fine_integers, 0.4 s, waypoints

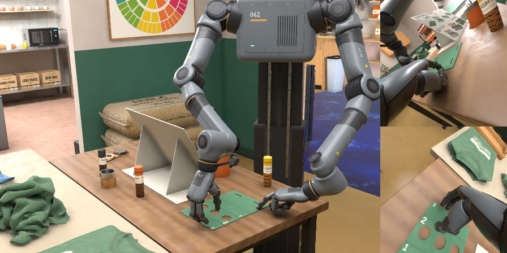R 564 -119 842, -32 19 -93, 79 -49 -37, 43, tips 17 17 124, 26 77 125, 6 77 125, -13 40 67. L 435 68 789, 1 -33 -94, -3 94 -33, 0, tips 35 -77 95, 30 -110 120, 6 -40 65, -13 -37 59. Base. Camera 1749 239 1459, -91 -32 -26, -32 95 -3
56390,-11946,84150,-24425,-13652,2692,4326,1683,1700,12375,2623,7658,12507,560,7694,12505,-1310,4030,6695,43546,6838,78900,-417,30907,-5232,0,3504,-7713,9467,2957,-11041,12022,560,-4002,6489,-1300,-3737,5926,0,0,0

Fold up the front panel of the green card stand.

56927,-11924,83687,-24402,-13638,2730,4332,1613,1679,12353,2614,7663,12504,560,7711,12509,-1294,4048,6634,43748,7369,77268,-652,31041,-4133,0,3510,-7744,9426,2656,-8320,12604,560,-3991,6563,-1279,-3742,5916,-12,0,5
